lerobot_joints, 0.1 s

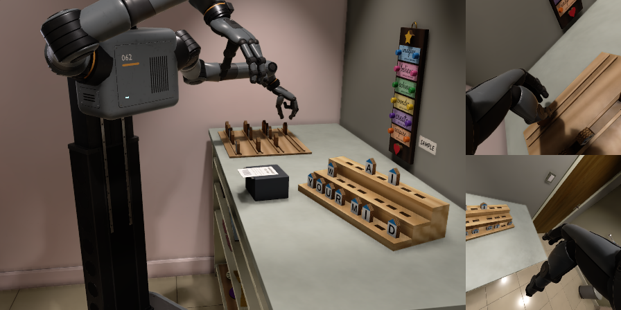R joints 91 54 -52 105 -108 97 -114, 506 -20 1240, 0 0 -100, 100 0 0, 96, tips 17 -13 122, 29 106 123, 6 107 125, -18 107 121. L joints -47 49 58 74 84 -58 -31, 81 822 926, 1 0 -100, -81 -58 0, 21, tips 16 -28 123, 25 -66 125, 6 -65 125, -13 -40 67. Torso joints 712. Base. Camera 1214 -901 1400, -61 73 -30, 77 64 -1
{"right_j1.pos": 90.7, "right_j2.pos": 54.5, "right_j3.pos": -52.1, "right_j4.pos": 105.0, "right_j5.pos": -108.0, "right_j6.pos": 97.2, "right_j7.pos": -114.2, "right_grip.pos": 100, "right_thumb_x.pos": 16.8, "right_thumb_y.pos": -12.7, "right_thumb_z.pos": 121.9, "right_index_x.pos": 29.1, "right_index_y.pos": 106.0, "right_index_z.pos": 123.5, "right_middle_x.pos": 5.6, "right_middle_y.pos": 107.0, "right_middle_z.pos": 124.6, "right_ring_x.pos": -18.0, "right_ring_y.pos": 106.8, "right_ring_z.pos": 121.1, "left_j1.pos": -47.1, "left_j2.pos": 48.7, "left_j3.pos": 57.7, "left_j4.pos": 73.7, "left_j5.pos": 83.6, "left_j6.pos": -57.6, "left_j7.pos": -30.8, "left_grip.pos": 22, "left_thumb_x.pos": 16.4, "left_thumb_y.pos": -27.9, "left_thumb_z.pos": 123.5, "left_index_x.pos": 25.2, "left_index_y.pos": -65.9, "left_index_z.pos": 124.7, "left_middle_x.pos": 5.6, "left_middle_y.pos": -65.3, "left_middle_z.pos": 124.8, "left_ring_x.pos": -13.1, "left_ring_y.pos": -40.3, "left_ring_z.pos": 66.6, "t1.pos": 711.8, "forward.pos": 0.0, "left.pos": 0.0, "turn_left.pos": 0.0}

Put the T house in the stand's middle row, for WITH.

{"right_j1.pos": 90.7, "right_j2.pos": 54.5, "right_j3.pos": -52.1, "right_j4.pos": 104.9, "right_j5.pos": -108.0, "right_j6.pos": 97.2, "right_j7.pos": -114.2, "right_grip.pos": 100, "right_thumb_x.pos": 16.8, "right_thumb_y.pos": -12.7, "right_thumb_z.pos": 121.9, "right_index_x.pos": 29.1, "right_index_y.pos": 105.9, "right_index_z.pos": 123.5, "right_middle_x.pos": 5.6, "right_middle_y.pos": 107.0, "right_middle_z.pos": 124.6, "right_ring_x.pos": -18.0, "right_ring_y.pos": 106.8, "right_ring_z.pos": 121.1, "left_j1.pos": -45.0, "left_j2.pos": 51.5, "left_j3.pos": 57.1, "left_j4.pos": 65.4, "left_j5.pos": 80.5, "left_j6.pos": -54.8, "left_j7.pos": -26.4, "left_grip.pos": 22, "left_thumb_x.pos": 16.5, "left_thumb_y.pos": -27.8, "left_thumb_z.pos": 123.5, "left_index_x.pos": 25.0, "left_index_y.pos": -66.0, "left_index_z.pos": 124.7, "left_middle_x.pos": 5.6, "left_middle_y.pos": -65.2, "left_middle_z.pos": 124.8, "left_ring_x.pos": -13.2, "left_ring_y.pos": -40.3, "left_ring_z.pos": 66.7, "t1.pos": 711.8, "forward.pos": 0.1, "left.pos": 0.0, "turn_left.pos": 0.0}
